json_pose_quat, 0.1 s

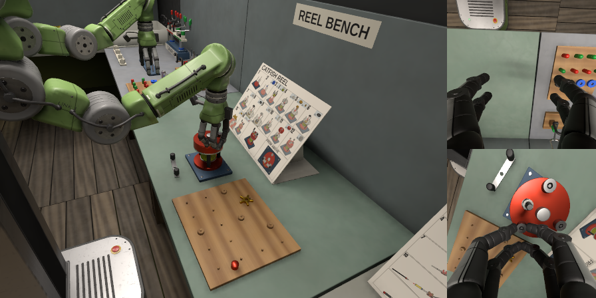R 518 -138 128, 0 0 -100, 84 54 0, 11, tips 18 -13 146, 18 14 146, -18 4 146, -18 -5 146. L 446 401 203, 0 0 -100, -1 100 0, 108, tips 18 62 147, 18 -62 146, -18 -62 147, -18 62 147. Base. Camera 229 -758 588, 38 73 -57, 90 -43 6
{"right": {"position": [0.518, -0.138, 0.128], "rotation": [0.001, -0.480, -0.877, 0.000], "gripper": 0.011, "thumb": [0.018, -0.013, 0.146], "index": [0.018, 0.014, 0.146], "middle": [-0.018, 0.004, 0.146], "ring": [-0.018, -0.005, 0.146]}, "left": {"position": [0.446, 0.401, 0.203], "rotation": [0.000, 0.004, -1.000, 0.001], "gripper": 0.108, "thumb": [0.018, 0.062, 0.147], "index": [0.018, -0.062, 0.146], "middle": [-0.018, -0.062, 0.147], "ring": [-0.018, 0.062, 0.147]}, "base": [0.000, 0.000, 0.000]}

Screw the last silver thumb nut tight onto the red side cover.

{"right": {"position": [0.516, -0.139, 0.127], "rotation": [0.001, -0.553, -0.833, 0.000], "gripper": 0.000, "thumb": [0.019, 0.015, 0.130], "index": [0.018, -0.023, 0.123], "middle": [-0.018, -0.032, 0.118], "ring": [-0.018, 0.032, 0.119]}, "left": {"thumb": [0.019, 0.063, 0.146], "index": [0.018, -0.062, 0.147]}}
